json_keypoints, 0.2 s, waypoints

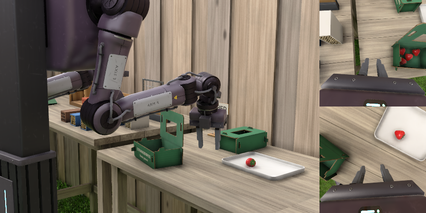R 405 -267 97, 20 8 -98, 33 -94 0, 45. L 426 138 130, 46 -20 -87, -40 -92 0, 22. Base. Camera -759 -1068 480, 74 65 -18, 66 -75 0
{"right": {"points": [381.0, -275.8, 214.1, 394.5, -236.0, 97.1, 416.2, -297.1, 96.8]}, "left": {"points": [371.5, 162.3, 234.4, 417.9, 118.6, 130.6, 434.8, 157.5, 130.4]}, "base": [0.0, 0.0, 0.000]}

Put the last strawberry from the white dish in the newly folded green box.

{"right": {"points": [427.1, -303.3, 208.7, 433.3, -262.8, 91.3, 463.7, -320.0, 91.1]}, "left": {"points": [370.6, 162.1, 234.8, 417.1, 118.4, 130.9, 434.0, 157.4, 130.8]}, "base": [-0.2, -0.1, 0.000]}
